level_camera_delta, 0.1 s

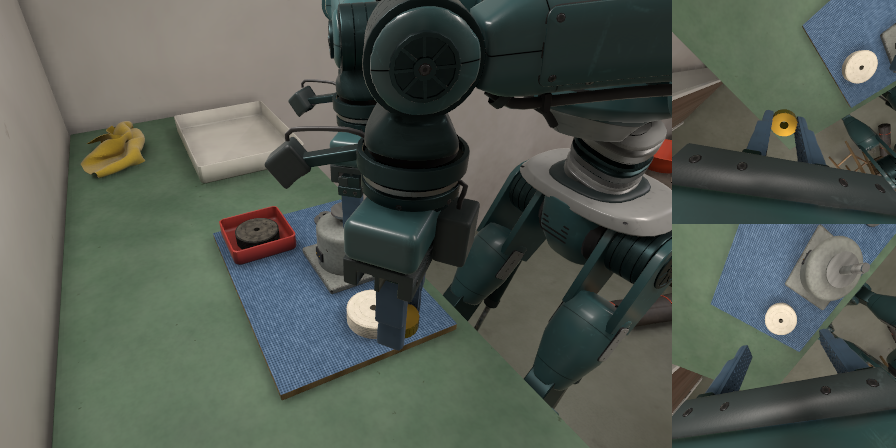R 30 308 473, 2 100 1, 34 -1 94, 90. L 44 272 266, 0 100 1, 44 -1 90, 29. Base. Camera 489, -2 56 83, 100 3 0

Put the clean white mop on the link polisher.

R510547489500500500500 L500500500500500500472 B500500500
